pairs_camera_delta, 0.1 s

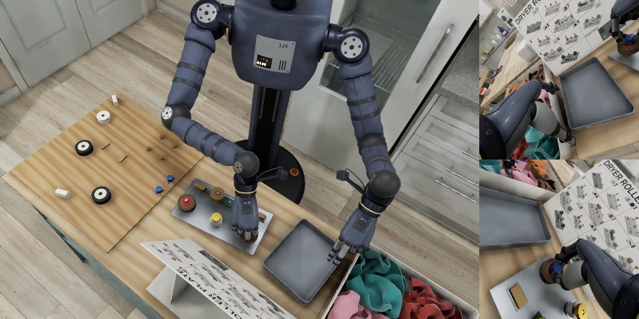R 29 210 1082, -5 57 82, 5 82 -57, 11, tips 16 33 124, 24 60 125, 6 59 125, -10 40 63, -21 39 57. L 288 236 1022, -5 57 82, 54 -68 50, 96, tips 15 12 123, 24 -105 124, 6 -106 125, -10 -40 66, -21 -39 60. Base. Camera 1075, 5 -57 -82

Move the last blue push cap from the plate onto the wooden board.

R: position x=+0 y=-2 z=-3 rotation rx=+0.1 ry=+0.0 rz=+0.0 grip=-11 thumb thumb_x=+3 thumb_y=+32 thumb_z=-14 index index_x=-3 index_y=-17 index_z=-7 middle middle_x=-1 middle_y=-15 middle_z=-7 ring ring_x=+0 ring_y=+0 ring_z=-2 little little_x=+1 little_y=+1 little_z=-2 | L: thumb thumb_x=+0 thumb_y=+0 thumb_z=+0 index index_x=+0 index_y=+0 index_z=+0 middle middle_x=+0 middle_y=+0 middle_z=+0 ring ring_x=+0 ring_y=+0 ring_z=+0 little little_x=+0 little_y=+0 little_z=-1
